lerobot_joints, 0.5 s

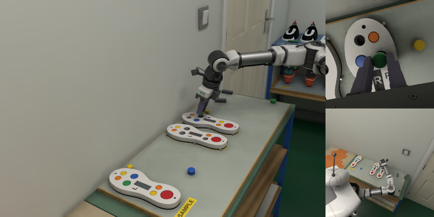R joints 39 94 -88 107 -98 78 -136, 771 147 69, 28 13 -95, 42 -91 0, 22. Torso joints 571. Base. Camera -97 833 623, 78 -45 -44, -53 -85 -5
{"j1.pos": 39.5, "j2.pos": 93.8, "j3.pos": -88.3, "j4.pos": 107.1, "j5.pos": -98.1, "j6.pos": 77.5, "j7.pos": -135.9, "grip.pos": 20, "t1.pos": 570.9, "forward.pos": 0.0, "left.pos": 0.0, "turn_left.pos": 0.0}

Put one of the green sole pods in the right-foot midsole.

{"j1.pos": 39.6, "j2.pos": 93.2, "j3.pos": -89.1, "j4.pos": 107.0, "j5.pos": -98.8, "j6.pos": 76.9, "j7.pos": -136.1, "grip.pos": 11, "t1.pos": 570.9, "forward.pos": -0.1, "left.pos": -0.2, "turn_left.pos": 0.0}
